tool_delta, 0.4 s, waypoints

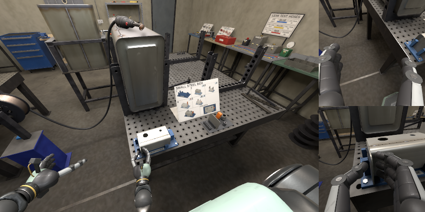R -108 663 332, -18 12 98, 98 -1 18, 15, tips 0 -17 145, 23 16 147, 0 15 146, -23 16 146. L -424 541 230, 2 52 85, 100 -1 -2, 126, tips 0 76 145, 23 -74 147, 0 -74 147, -23 -74 147. Base. Head -20 41. Camera 738, 0 66 75, 100 0 0

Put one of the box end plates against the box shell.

R488495475509506500501i500500500m500500500r500500500 L500500499500500500500 B500500500
